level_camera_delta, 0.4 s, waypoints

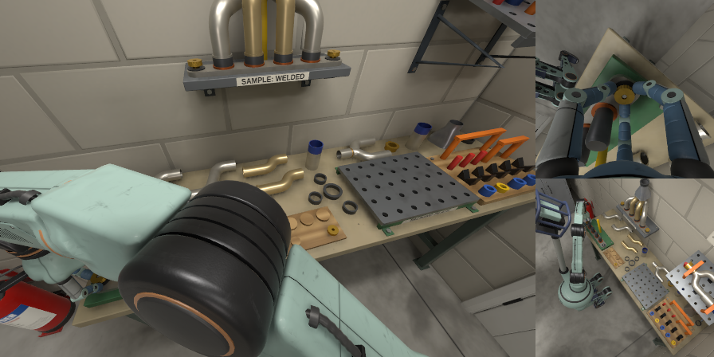R -373 453 154, -1 100 0, -38 0 93, 28, tips 0 -22 147, 19 11 146, -19 11 146. Base. Head -14 45. Camera 1259, 0 70 71, 100 0 0

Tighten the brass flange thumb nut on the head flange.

R500500500501424500511t500495500i506503500m495502500 B500500500
